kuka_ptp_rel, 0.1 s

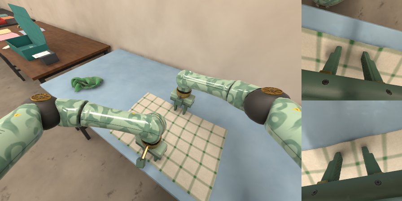R joints 85 15 -99 49 113 -88 -84, 613 -162 14, -1 -2 -100, -57 -82 2, 41. L joints 82 12 -103 103 99 -94 89, 371 -1 14, 0 1 -100, 57 82 1, 41. Torso joints 306. Base. Head 0 45. Camera 160 0 544, 71 0 -71, 0 -100 0

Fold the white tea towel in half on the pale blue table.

R: PTP_REL {A1 -0.22, A2 -0.04, A3 -0.01, A4 -0.08, A5 -0.18, A6 0.22, A7 -0.09}
R: GRIP(41.2)
L: PTP_REL {A1 -0.11, A2 -0.05, A3 -0.01, A4 -0.19, A5 -0.08, A6 0.06, A7 -0.14}
